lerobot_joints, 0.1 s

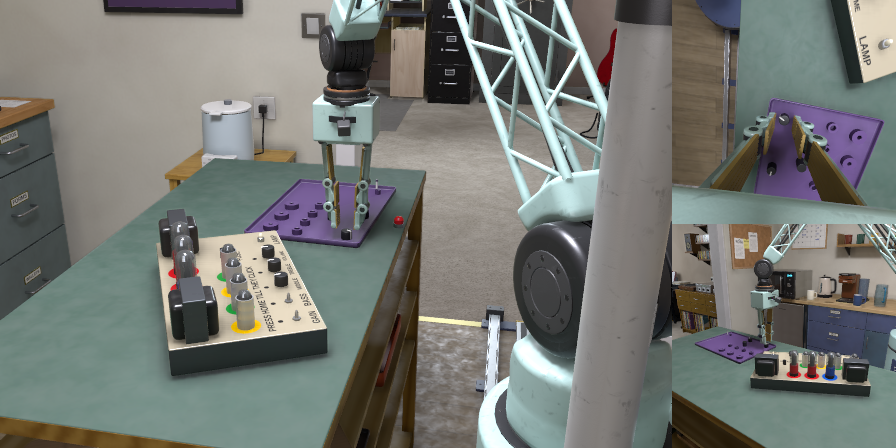R joints 39 38 104 0 38 -147, 621 -478 54, 0 0 -100, 95 32 0, 34. Torso joints 101. Base. Camera -98 750 595, 48 -80 -37, -86 -52 -1
{"j1.pos": 38.9, "j2.pos": 37.8, "j3.pos": 104.1, "j4.pos": -0.1, "j5.pos": 37.9, "j6.pos": -147.2, "grip.pos": 19, "t1.pos": 100.8, "forward.pos": 0.0, "left.pos": 0.0, "turn_left.pos": 0.0}

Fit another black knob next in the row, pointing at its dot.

{"j1.pos": 38.9, "j2.pos": 38.0, "j3.pos": 104.2, "j4.pos": -0.1, "j5.pos": 37.6, "j6.pos": -147.2, "grip.pos": 19, "t1.pos": 100.8, "forward.pos": 0.0, "left.pos": -0.1, "turn_left.pos": 0.0}
